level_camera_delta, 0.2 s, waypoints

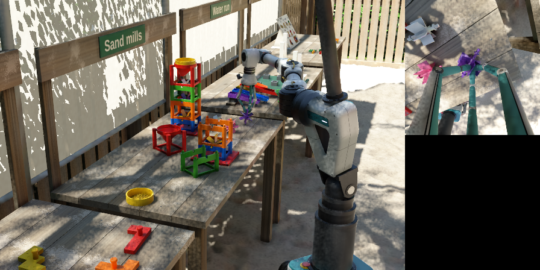R 243 822 2647, 0 100 0, 99 0 15, 1, tips 0 -11 199, 5 2 200, -4 2 200. Base. Camera 903, 0 34 94, 100 0 0

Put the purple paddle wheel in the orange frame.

R494440484500502500511t500515494i480489490m521488489 B500500500
